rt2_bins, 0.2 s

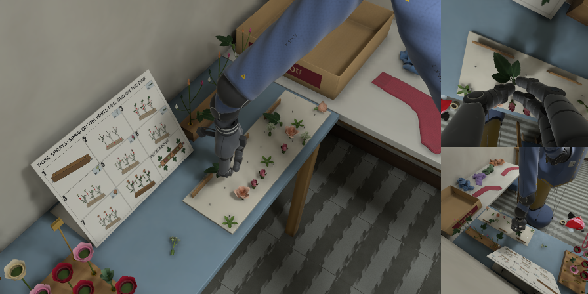R 426 -799 78, -6 1 -100, -64 -77 3, 0, tips 0 -10 176, 15 11 178, -15 7 177. Base. Camera 730 -60 1183, -22 -58 -78, -94 35 0

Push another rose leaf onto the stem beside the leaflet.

0 128 128 128 128 128 128 255 128 128 128 128 128 128 128 128 128 128 128 128
